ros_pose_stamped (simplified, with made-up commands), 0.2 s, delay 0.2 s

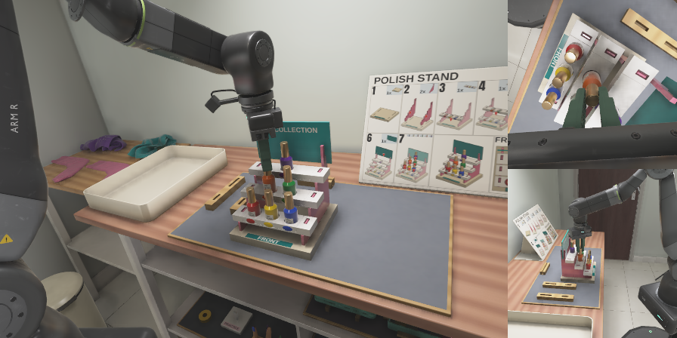R 435 -322 171, 0 0 -100, 98 19 0, 15. Base. Camera -164 -405 436, 90 17 -41, 11 -98 -16
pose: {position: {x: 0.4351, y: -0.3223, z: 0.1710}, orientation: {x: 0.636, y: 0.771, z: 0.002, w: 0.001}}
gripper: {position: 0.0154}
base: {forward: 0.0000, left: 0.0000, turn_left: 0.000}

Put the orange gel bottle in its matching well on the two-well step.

pose: {position: {x: 0.4347, y: -0.3221, z: 0.1603}, orientation: {x: 0.636, y: 0.771, z: 0.002, w: 0.000}}
gripper: {position: 0.0000}
